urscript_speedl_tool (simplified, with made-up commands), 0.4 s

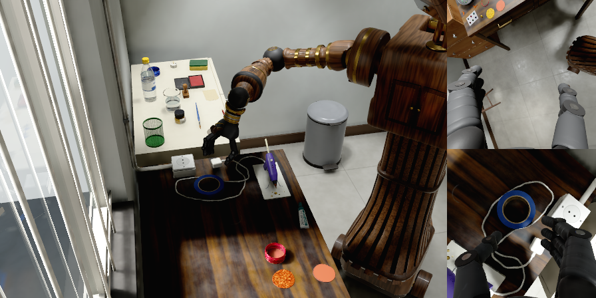R -41 1085 1368, -33 90 -27, -77 -10 63, 68, tips 0 -44 145, 23 42 147, 0 42 147, -23 42 146. L 792 811 924, -36 91 -19, 23 28 93, 126, tips 0 76 145, 23 -74 147, 0 -74 147, -23 -74 147. Camera 1953, -1 61 79, 100 2 0

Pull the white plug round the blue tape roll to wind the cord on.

right: speedl(in_tool([-0.045, 0.070, -0.034, -0.17, -0.34, 0.92]), a=5)
right: rq_move(114)
right: set_thumb([0.000, 0.000, 0.000])
right: set_index([0.000, 0.000, 0.000])
right: set_middle([0.000, 0.000, 0.000])
right: set_ring([0.000, 0.000, 0.000])
left: speedl(in_tool([0.000, 0.000, 0.000, 0.00, 0.00, 0.00]), a=5)
left: rq_move(0)
left: set_thumb([0.000, 0.000, 0.000])
left: set_index([0.000, 0.000, 0.000])
left: set_middle([0.000, 0.000, 0.000])
left: set_ring([0.000, 0.000, 0.000])
